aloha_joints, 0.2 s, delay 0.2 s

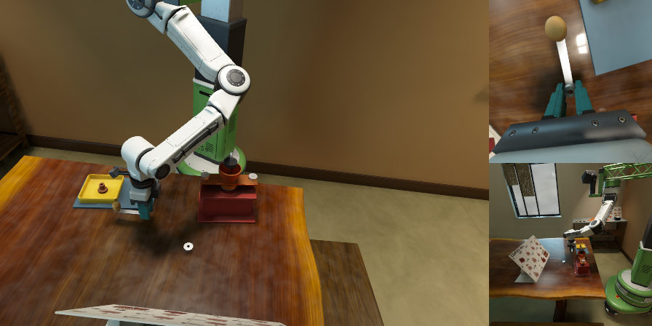R joints -92 63 113 94 -59 -71 -128, 645 226 51, 0 0 -100, -90 -43 0, 21. Torso joints 542. Base. Camera 1128 752 800, -72 -33 -61, -49 87 11
[-1.607, 1.094, 1.979, 1.637, -1.038, -1.240, -2.239, 0.22, 0.542, 0.000, 0.000, 0.000]

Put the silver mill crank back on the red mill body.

[-1.737, 1.284, 1.976, 1.815, -1.192, -1.259, -1.837, 0.17, 0.542, 0.000, 0.000, 0.000]
